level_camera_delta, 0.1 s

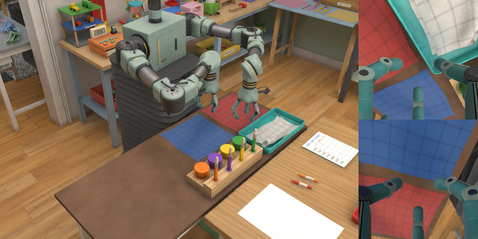R 132 915 1374, 2 100 0, -46 1 89, 56, tips 0 -36 147, 31 18 147, -31 18 147. L 291 914 1294, -1 100 -1, 69 0 -73, 56, tips 0 36 147, 31 -18 147, -31 -18 147. Base. Camera 1009, -1 59 81, 100 1 0

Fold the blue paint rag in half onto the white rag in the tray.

R484513514500512501500t500500500i500500500m500500500 L469513490500523500499t500500500i500500500m500500500 B500500500
